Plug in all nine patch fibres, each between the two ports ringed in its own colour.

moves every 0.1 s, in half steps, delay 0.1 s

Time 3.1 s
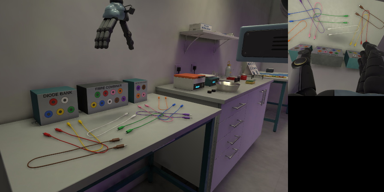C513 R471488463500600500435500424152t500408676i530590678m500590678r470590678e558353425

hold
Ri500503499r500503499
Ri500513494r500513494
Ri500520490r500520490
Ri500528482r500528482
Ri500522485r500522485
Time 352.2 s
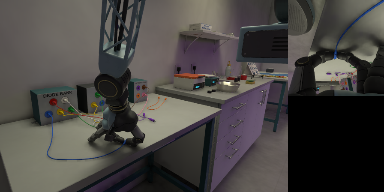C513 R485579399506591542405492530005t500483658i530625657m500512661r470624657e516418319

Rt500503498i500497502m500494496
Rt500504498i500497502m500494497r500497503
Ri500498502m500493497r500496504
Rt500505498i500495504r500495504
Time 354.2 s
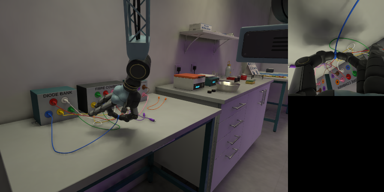C513 R474567432465585540407465494004t500483658i530611668m500511661r470604672e506402359

R474494595491460532500i500504497m500480487r500502499e463562588
R476494588490462531500t500513492m500479487e464578580
R478496581487462528500e470576596
R478498575487462528500t500514491m500478485r500499500e479566622
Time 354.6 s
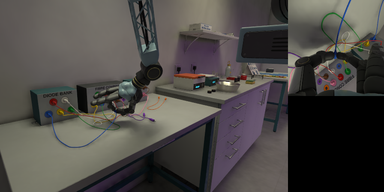C513 R467565452437575519423443470004t500483658i530612668m500511661r470607670e499413377

R478500572484462527500e492560645
R478502572483462526500t500515491i500502499m500477484r500498501e502564648
R477502571481464524500e508568637
R477506565483468520500t500516490i500501499m500476483r500498501e515566623
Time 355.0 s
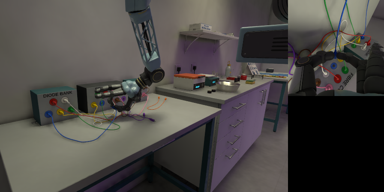C513 R463565465424565496442429460004t500483658i530612668m500511661r470605671e497425403

R477510552488478513500e514552589
R481512538494490508500t500516489i500498501m500474482r500498501e509538553
R482510521497496503500t500518489i500496502m500473481r500498501
R489508512i500494504m500472480r500495503
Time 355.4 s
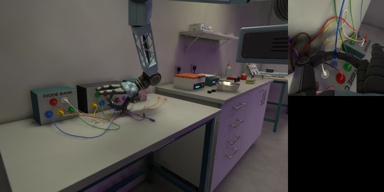C513 R458566476420555478457420459004t500483658i530612668m500511661r470603672e499436422

R495504507t500515491i500492505m500477484r500491504
Rt500512493i500492505m500481488r500491504
Ri500493504
Rr500498501
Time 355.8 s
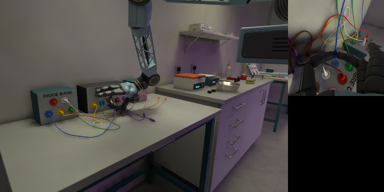C513 R457567477420555477457420459004t500484659i530603673m500511661r470595676e499437423

Ri500511493r500510495
Ri500520487r500520489
Ri500519487r500520488
Ri500516487r500520487
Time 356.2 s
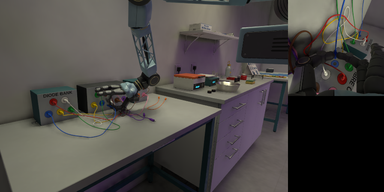C513 R457567477420555478457420459004t500484659i530610669m500511661r470602672e499437423

Rr500514489
Rr500511492
Rr500507494
hold
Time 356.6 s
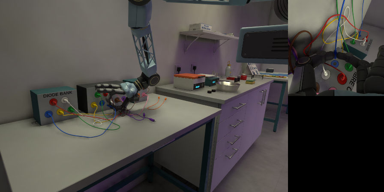C513 R457567477420555478457420459004t500484659i530625656m500511661r470624658e499437423

hold
hold
R492500507498500504500
R486500515497502505500
R482500521494502505500
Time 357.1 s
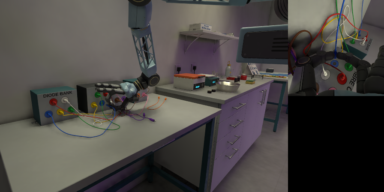C513 R456567478419554477458419459004t500484659i530626656m500511661r470626655e500438424

R479500521495502504500
R480500520497502503500
R483500517
R488500516
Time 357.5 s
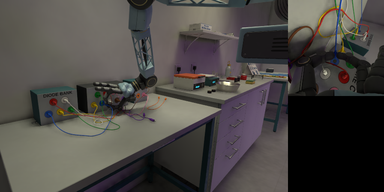C513 R452567482417551477459417462004t500484659i530626656m500511661r470626655e501439428

R489500512
R489500509
R489500509
hold
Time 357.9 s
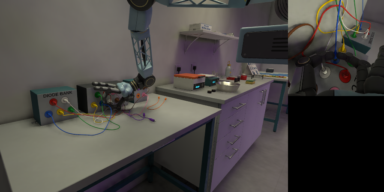C513 R449567485417551477459417462004t500484659i530626656m500511661r470626655e501440430

hold
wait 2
Rt500508495i500499501m500485491r500498501
R500498503499494498500t500506497i500496503m500491495r500496504
R503498503496490495500t500511494i500493506m500484490r500493506
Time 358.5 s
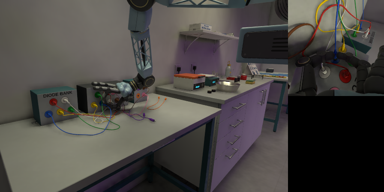C513 R449567485417551477459417462004t500484659i530626656m500511661r470626656e501441430

Rt500517490i500493506m500475483r500493506
Rt500521486i500492506m500470477r500493506
R498498504t500523484i500492506m500467473r500492506
R495498507t500524483i500492506m500465472r500492506e499504498
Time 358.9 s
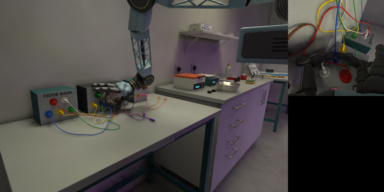C513 R449567485419552473459417462004t500484659i530618662m500511661r470619662e502441431

R492498509i500492505e499506498
R489500509i500492505r500492506
Ri500492505m500465471
R494500505t500525482i500492505
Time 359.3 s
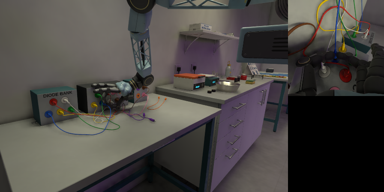C513 R448567486419552473459417462003t500484660i530608669m500511662r470617663e502442431

Ri500492505
Ri500491504
Ri500509495r500506494
Ri500520487r500513488
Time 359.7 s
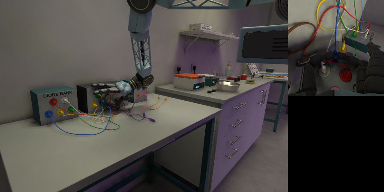C513 R448567486419552473460417462003t500484660i530599674m500511662r470617663e502442431

Rr500516485
Ri500519486r500507494
Rr500499501
Rr500494506
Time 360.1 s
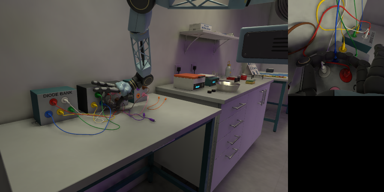C513 R448567486419552473459417462003t500484660i530619662m500511662r470631650e502442431

hold
hold
hold
hold
R497500503501502502500t500501498i500499501m500502498r500499501
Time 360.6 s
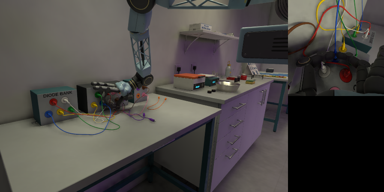C513 R448567486419552473459417462003t500484660i530626656m500511662r470626656e502442431

R498502501503504503500t500497498m500506498
R499502498503504503500t500496497m500508497
Rm500508498
R502500499501502502500t500496499m500503500
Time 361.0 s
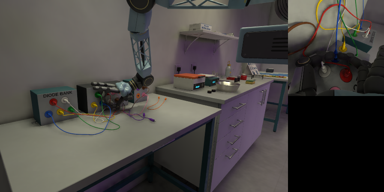C513 R448567487418552475459417462008t500483658i530625657m500515659r470625657e502442431

R503500497m500500501
R511500488500498500500m500498502
R520500477t500499501
R524500473500500500500
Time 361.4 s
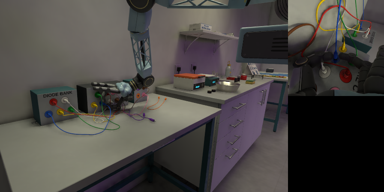C513 R448568486418551476459417462015t500480656i530625657m500518659r470625657e501441430

R520502474501504502500t500500501
R511502485t500501501
R506502495t500502501
R501500502
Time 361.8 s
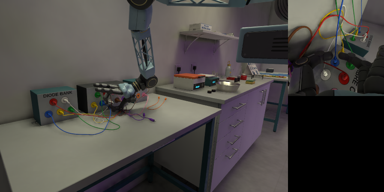C513 R452568480417551477459417462014t500479657i530625657m500517660r470625657e501440428

Rt500501500
Rt500501500m500498500
Rt500505500m500495500
Rm500495500
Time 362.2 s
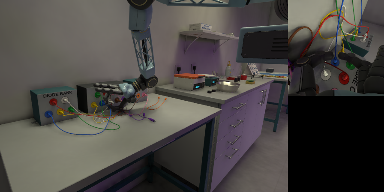C513 R453568481417551477459417462011t500481658i530625657m500516660r470625657e501440428

Rt500505500m500495500
Rt500504500m500495500
Rt500504500m500495500
Rt500504500m500495500
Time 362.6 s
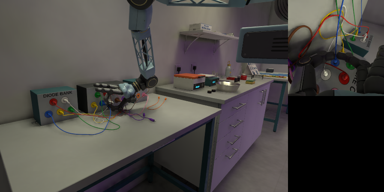C513 R453568481417551477459417462000t500486658i530625657m500510660r470625657e501440428

R497500503t500504500m500494500
R492500507t500505499m500494499
R489500512t500505499
R485498516t500505496i500498501m500491494r500499501
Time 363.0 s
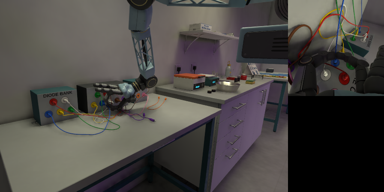C513 R452568481417551477459417462000t500489659i530625657m500507662r470625657e501440428

R482498519t500513491i500495505m500478485r500496504
R482496519t500520485i500493506m500468473r500493506e500508503
Rt500521485i500492506m500467473r500492507
R485496513t500518487i500492506m500470477r500492506
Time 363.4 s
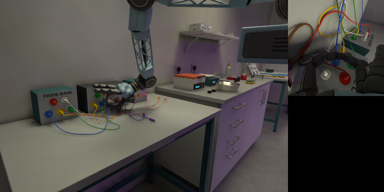C513 R451568482417551477459417462000t500490658i530620661m500507661r470620661e501441429

Rt500516489i500492506m500473480r500492506
Rt500514491i500492505m500476483
Rt500512493i500492505m500479487r500495503
R485496513t500510494i500495503m500482489r500497502
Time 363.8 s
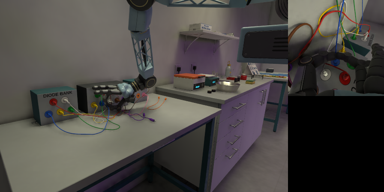C513 R451568482417551477459417462000t500489658i530610668m500507660r470612667e501441428

R482496513t500508496i500499501m500486492r500499500
Rt500506497i500503498m500490494
Rt500504498i500505497m500493496r500503498
Ri500507495r500505497
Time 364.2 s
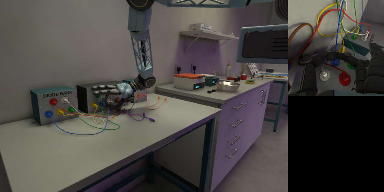C513 R450568482417551477459417462000t500489658i530608669m500507661r470610668e501441428

R491496511i500507496r500506496
Ri500505496r500504497
R489496512
R486496515i500504497r500502498
